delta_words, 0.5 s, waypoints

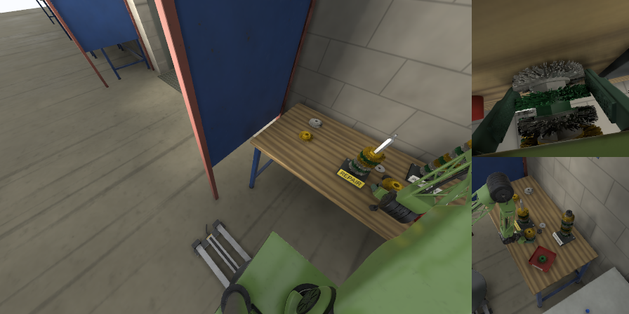R 784 782 342, 55 63 55, -70 0 71, 95. Base. Camera 801, 0 81 59, 100 0 0

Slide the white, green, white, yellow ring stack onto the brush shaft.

R left 25 up 195 away 35 close 7 B500500500
